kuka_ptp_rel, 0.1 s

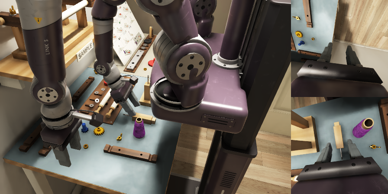R joints -25 50 45 81 22 34 4, 249 -48 58, -51 -1 -86, 1 100 -1, 51. L joints 28 23 27 122 0 8 -28, 310 319 199, 0 0 -100, 0 100 0, 45. Torso joints 827. Base. Camera 24 639 700, 20 -76 -63, -97 -26 1

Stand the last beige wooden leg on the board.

R: PTP_REL {A1 -0.09, A2 0.04, A3 -0.08, A4 0.01, A5 0.05, A6 0.04, A7 0.04}
